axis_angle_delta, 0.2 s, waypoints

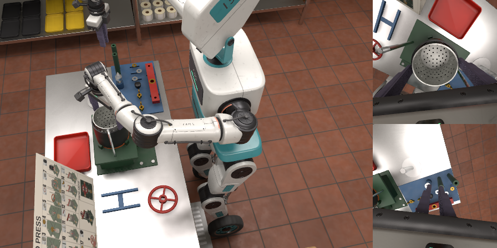R 460 -420 254, 0 0 -100, -48 -88 0, 19. L 487 -37 209, 0 0 -100, 62 -79 0, 128. Base. Camera 388 879 1409, -13 -56 -82, -98 22 1

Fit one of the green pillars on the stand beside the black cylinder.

right position: -0.6 -0.4 -1.0; rotation: -0.91 0.41 -0.04 0.5; gripper: 4.1
left position: 0.0 0.0 1.5; rotation: 0.33 -0.23 0.91 0.9
